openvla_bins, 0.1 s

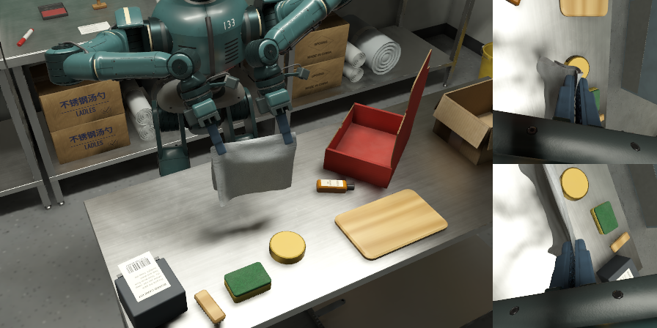R -60 -36 1184, 37 89 29, 19 23 -95, 3. L 97 -61 1218, 30 91 28, 13 25 -96, 4. Base. Camera 994, 0 -76 -65

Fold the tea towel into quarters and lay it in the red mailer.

129 128 128 128 128 128 12 128 128 128 126 128 127 13 128 128 128
